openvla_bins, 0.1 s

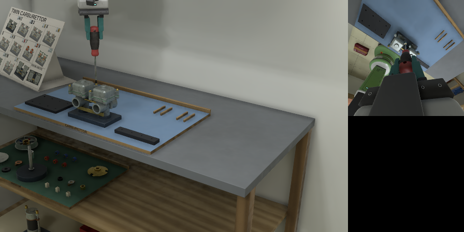R -268 -271 1648, -2 92 39, 96 -9 25, 31. Base. Camera 705, 2 -92 -39

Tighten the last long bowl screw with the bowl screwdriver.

128 128 128 127 168 146 59 128 128 128
